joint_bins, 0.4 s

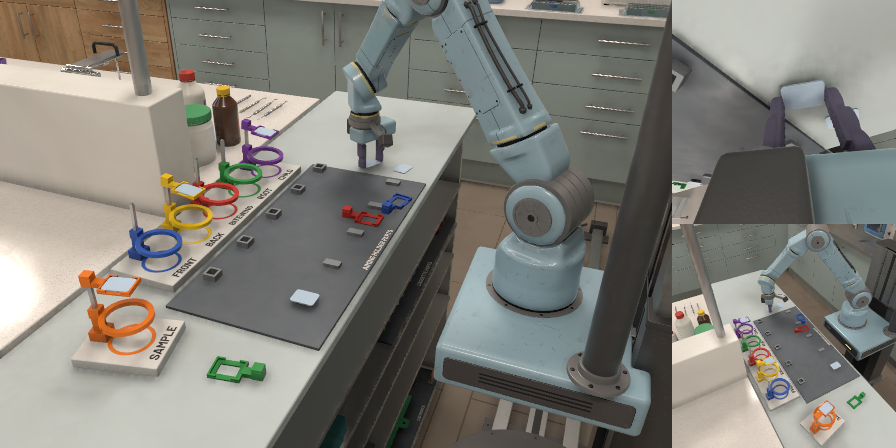R joints 19 32 -14 110 0 46 -24, 474 -230 921, 0 1 -100, -47 -88 -1, 40. Torso joints 504. Camera 20 972 1529, 34 -79 -51, -92 -39 -2

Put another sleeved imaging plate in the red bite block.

128 129 128 129 129 126 128 133 128
